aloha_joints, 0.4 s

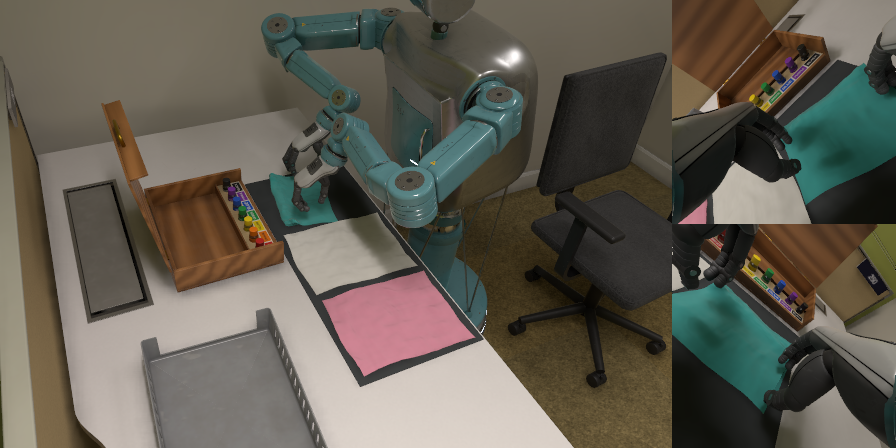R joints 98 31 -114 140 -146 96 -58, 398 -115 39, 0 -1 -100, 99 -12 0, 47, tips 15 16 124, 21 78 126, 4 77 125. L joints 89 27 -93 123 45 -89 94, 445 44 58, -14 -3 -99, -99 7 14, 26, tips 15 -26 124, 21 -67 125, 4 -67 126. Torso joints 200. Base. Camera 917 1073 955, -35 -67 -65, -90 42 5
[1.552, 0.469, -1.619, 2.144, 0.793, -1.547, 1.635, 0.27, 0.015, -0.026, 0.124, 0.021, -0.067, 0.125, 0.004, -0.067, 0.126, 1.710, 0.543, -1.998, 2.442, -2.548, 1.679, -1.021, 0.49, 0.015, 0.016, 0.124, 0.021, 0.078, 0.126, 0.004, 0.077, 0.125, 0.200, 0.000, 0.000, 0.000]

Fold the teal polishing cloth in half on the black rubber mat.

[1.552, 0.469, -1.619, 2.144, 0.793, -1.547, 1.635, 0.27, 0.015, -0.026, 0.124, 0.021, -0.067, 0.125, 0.004, -0.068, 0.125, 1.695, 0.529, -2.014, 2.448, -2.592, 1.707, -0.990, 0.49, 0.015, 0.016, 0.124, 0.021, 0.078, 0.126, 0.004, 0.077, 0.125, 0.200, 0.000, 0.000, 0.000]
